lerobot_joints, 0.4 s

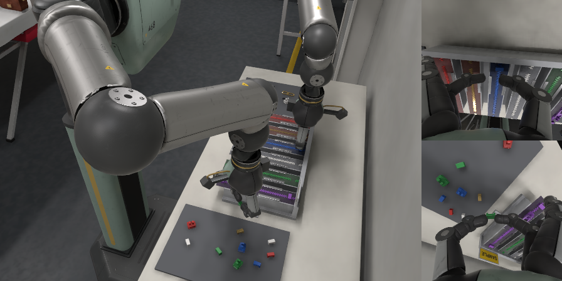R joints 97 52 -116 123 -69 -6 26, 410 -236 79, -2 4 -100, -68 73 4, 10, tips 0 -16 129, 23 90 138, 0 12 131, -23 90 138. L joints 97 8 -117 90 -69 6 -100, 512 41 72, 0 8 -100, -2 -100 -8, 20, tips 0 21 128, 23 -97 134, 0 -18 130, -23 -98 134. Torso joints 808. Base. Camera 511 -760 761, -23 70 -67, 95 31 0
{"right_j1.pos": 96.9, "right_j2.pos": 51.5, "right_j3.pos": -115.8, "right_j4.pos": 123.1, "right_j5.pos": -68.6, "right_j6.pos": -5.6, "right_j7.pos": 26.4, "right_grip.pos": 8, "right_thumb_x.pos": 0.0, "right_thumb_y.pos": -15.8, "right_thumb_z.pos": 129.1, "right_index_x.pos": 23.0, "right_index_y.pos": 90.4, "right_index_z.pos": 137.9, "right_middle_x.pos": 0.0, "right_middle_y.pos": 11.9, "right_middle_z.pos": 130.5, "right_ring_x.pos": -23.0, "right_ring_y.pos": 90.4, "right_ring_z.pos": 137.9, "left_j1.pos": 96.9, "left_j2.pos": 8.4, "left_j3.pos": -116.8, "left_j4.pos": 89.9, "left_j5.pos": -68.7, "left_j6.pos": 5.9, "left_j7.pos": -100.3, "left_grip.pos": 16, "left_thumb_x.pos": 0.0, "left_thumb_y.pos": 20.5, "left_thumb_z.pos": 128.5, "left_index_x.pos": 23.0, "left_index_y.pos": -97.3, "left_index_z.pos": 133.9, "left_middle_x.pos": 0.0, "left_middle_y.pos": -17.6, "left_middle_z.pos": 130.5, "left_ring_x.pos": -23.0, "left_ring_y.pos": -97.7, "left_ring_z.pos": 133.5, "t1.pos": 807.9, "forward.pos": 0.0, "left.pos": 0.0, "turn_left.pos": 0.0}

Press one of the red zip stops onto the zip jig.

{"right_j1.pos": 93.0, "right_j2.pos": 37.5, "right_j3.pos": -109.1, "right_j4.pos": 111.1, "right_j5.pos": -69.2, "right_j6.pos": -2.5, "right_j7.pos": 54.4, "right_grip.pos": 0, "right_thumb_x.pos": 0.0, "right_thumb_y.pos": -14.6, "right_thumb_z.pos": 128.5, "right_index_x.pos": 23.0, "right_index_y.pos": 90.5, "right_index_z.pos": 137.9, "right_middle_x.pos": 0.0, "right_middle_y.pos": 8.0, "right_middle_z.pos": 128.6, "right_ring_x.pos": -23.0, "right_ring_y.pos": 90.5, "right_ring_z.pos": 137.9, "left_j1.pos": 101.2, "left_j2.pos": 25.3, "left_j3.pos": -120.1, "left_j4.pos": 106.7, "left_j5.pos": -66.4, "left_j6.pos": 1.2, "left_j7.pos": -112.4, "left_grip.pos": 21, "left_thumb_x.pos": 0.0, "left_thumb_y.pos": 22.6, "left_thumb_z.pos": 128.4, "left_index_x.pos": 23.0, "left_index_y.pos": -102.7, "left_index_z.pos": 129.7, "left_middle_x.pos": 0.0, "left_middle_y.pos": -20.8, "left_middle_z.pos": 130.5, "left_ring_x.pos": -23.0, "left_ring_y.pos": -102.2, "left_ring_z.pos": 129.3, "t1.pos": 807.1, "forward.pos": 0.0, "left.pos": 0.0, "turn_left.pos": 0.0}
